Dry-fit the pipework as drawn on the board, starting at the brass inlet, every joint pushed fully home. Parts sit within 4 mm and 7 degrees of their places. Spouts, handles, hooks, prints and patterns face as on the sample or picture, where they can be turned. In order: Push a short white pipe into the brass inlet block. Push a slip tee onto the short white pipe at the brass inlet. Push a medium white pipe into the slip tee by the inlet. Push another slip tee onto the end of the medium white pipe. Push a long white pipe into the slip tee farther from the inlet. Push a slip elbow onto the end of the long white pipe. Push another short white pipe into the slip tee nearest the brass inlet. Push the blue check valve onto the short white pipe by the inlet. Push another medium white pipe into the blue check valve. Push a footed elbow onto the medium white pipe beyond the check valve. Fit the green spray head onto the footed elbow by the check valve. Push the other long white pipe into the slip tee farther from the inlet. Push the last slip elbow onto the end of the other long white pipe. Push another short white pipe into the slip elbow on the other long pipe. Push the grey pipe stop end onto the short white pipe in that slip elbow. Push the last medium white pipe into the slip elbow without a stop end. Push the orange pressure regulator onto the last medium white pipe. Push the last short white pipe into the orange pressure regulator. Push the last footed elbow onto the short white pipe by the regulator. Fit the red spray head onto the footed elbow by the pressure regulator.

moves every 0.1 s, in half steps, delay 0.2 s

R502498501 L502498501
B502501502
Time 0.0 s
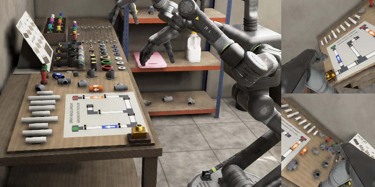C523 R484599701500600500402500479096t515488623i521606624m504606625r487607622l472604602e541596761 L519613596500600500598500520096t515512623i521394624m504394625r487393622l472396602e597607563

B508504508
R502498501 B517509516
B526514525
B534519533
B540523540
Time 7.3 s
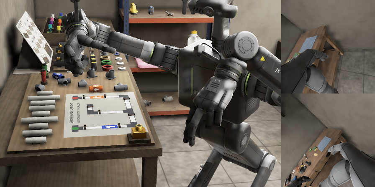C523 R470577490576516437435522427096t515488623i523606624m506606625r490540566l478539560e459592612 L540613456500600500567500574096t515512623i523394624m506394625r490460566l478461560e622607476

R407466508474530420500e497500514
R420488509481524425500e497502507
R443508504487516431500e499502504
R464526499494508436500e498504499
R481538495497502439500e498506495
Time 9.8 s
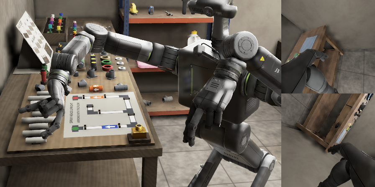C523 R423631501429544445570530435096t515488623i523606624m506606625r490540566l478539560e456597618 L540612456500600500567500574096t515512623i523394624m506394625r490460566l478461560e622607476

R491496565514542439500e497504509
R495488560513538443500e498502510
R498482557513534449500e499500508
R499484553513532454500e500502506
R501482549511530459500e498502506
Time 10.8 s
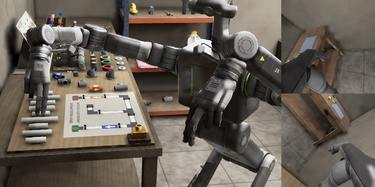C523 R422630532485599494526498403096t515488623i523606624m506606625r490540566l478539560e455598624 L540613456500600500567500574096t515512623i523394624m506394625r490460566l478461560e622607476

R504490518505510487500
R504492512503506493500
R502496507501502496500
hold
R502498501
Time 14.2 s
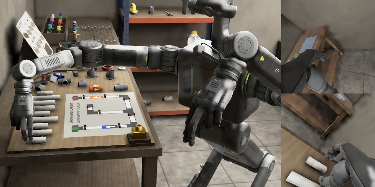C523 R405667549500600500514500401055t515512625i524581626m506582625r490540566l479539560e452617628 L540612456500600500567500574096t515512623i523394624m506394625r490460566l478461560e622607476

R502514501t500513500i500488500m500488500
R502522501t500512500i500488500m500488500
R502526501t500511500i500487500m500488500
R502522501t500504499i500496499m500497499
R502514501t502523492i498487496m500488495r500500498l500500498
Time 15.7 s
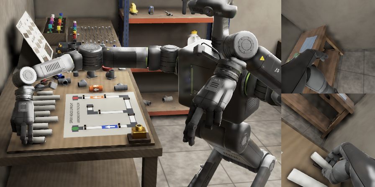C523 R405673549500600500515500401014t516533623i524562625m503561624r490540561l479540555e452620628 L540612456500600500567500574096t515512623i523394624m506394625r490460566l478461560e622607476

R501476503t500521493i499489497m501492497r500501497l500500498
R502464501t499517494i499490497m500493497l500501498
R502454501t500514496i499492498m500494498
R504452501t500511496i499494498m500495498r499501499l500501499
R504452501t501514496i499493498m500494498
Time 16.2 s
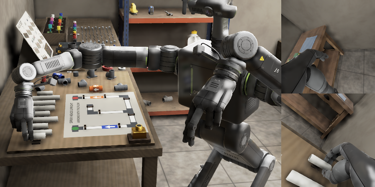C523 R405670549500600500515500401015t515532624i523562625m506562625r490541557l479540552e452619628 L540612456500600500567500574096t515512623i523394624m506394625r490460566l478461560e622607476

R502458501t502517494i499492497m499493497r500502499
R502470501t503523492i498489496m499489496
R502482501t503525490i498488495m499488495
Rt504527489i498487495m500487494
hold
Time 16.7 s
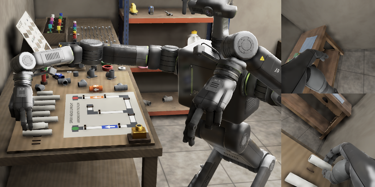C523 R405659549500600500515500401015t514532624i524561625m506563625r490543556l478541551e452615628 L540612456500600500567500574096t515512623i523394624m506394625r490460566l478461560e622607476

Rt504527489i498486495
hold
R502496501t503524491i498488496m498489495
R502494501t503522492i498489497
R502490501t503521493i498490497m499490496
R504484501t503519493m500491496e501484496
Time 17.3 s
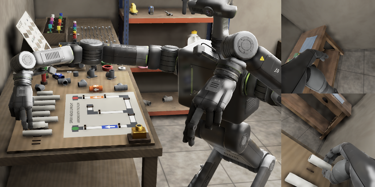C523 R405659549500600500515500401015t515532624i524561625m507562625r490543556l478541551e452614628 L540612456500600500567500574096t515512623i523394624m506394625r490460566l478461560e622607476

R504480501t503518494i498490497m500492497e501482496
R502480501t502516495i498491497e499492491
R502488501m499493497
hold
Rt502517494
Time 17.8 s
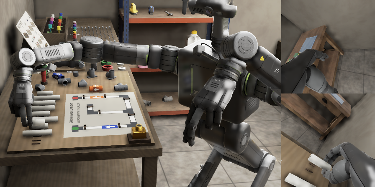C523 R405656549500600500515500401016t516532624i524562625m506562625r490543556l478541551e452612628 L540613456500600500567500574096t515512623i523394624m506394625r490460566l478461560e622607476

Rt502520493i499490496m500492496
Rt502522492i499488496m500491496
Rt503525490i498487495m500489495
Rt503527489i498486495m500488495 B499500495
B497501486
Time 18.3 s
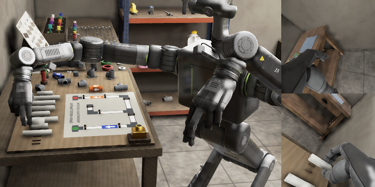C523 R405655549500600500515500401015t516532624i524562625m506562624r490543556l478541551e452612628 L540612456500600500567500574096t515512623i523394624m506394625r490460566l478461560e622607476

B494502474
Rt503525490m499489495 B491503463
Rt503523491i497487495 B488503454
Rt502521492i497488496m499490496 B487504445
Rt502520493i498489496m499491496 B485505437
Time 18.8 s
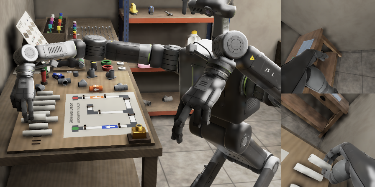C523 R404655562500600500509500400015t516532624i524562625m507562624r490543556l478541551e456612637 L532613460500600500572500570096t515512623i523394624m506394625r490460566l478461560e616607474

B484505431
B482506425
B481506421
B480507418
B481506417
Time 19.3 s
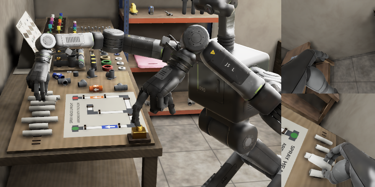C523 R407655608500600500485500401015t516532624i524562625m506562624r490543556l478541551e475612669 L508613480500600500586500551096t515512623i523394624m506394625r490460566l478461560e593607474

B481507417
B481506418
B481506422
B482506426
B484506432
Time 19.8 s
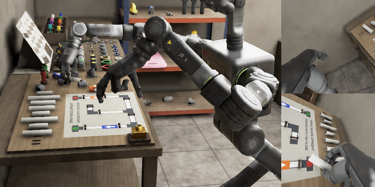C523 R427655664500600500457500410015t516532624i524562625m506562624r490543556l478541551e510612702 L485612511500600500597500523096t515512623i523394624m506394625r490460566l478461560e564607481

B486505438
B488504447
B490503457
B492502466
B494501476
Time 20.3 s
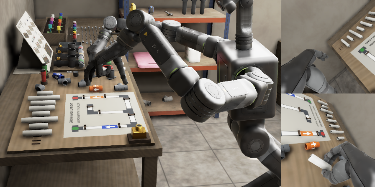C523 R454655703500600500436500423015t516532624i524562625m506562624r490543556l478541551e543612720 L475612541500600500600500500096t515512623i523394624m506394625r490460566l478461560e544607492

B497501487
hold
hold
hold
R503496499
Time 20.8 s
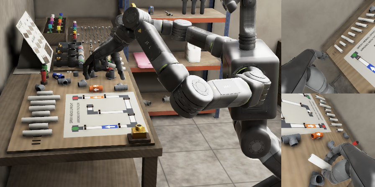C523 R464655714500600500431500428015t516532624i524562625m506562624r490543556l478541551e555612724 L473612551500600500600500492096t515512623i523394624m506394625r490460566l478461560e538607497

hold
hold
hold
hold
R503498493 L505504498502502501500t500497501i501506501m500503500
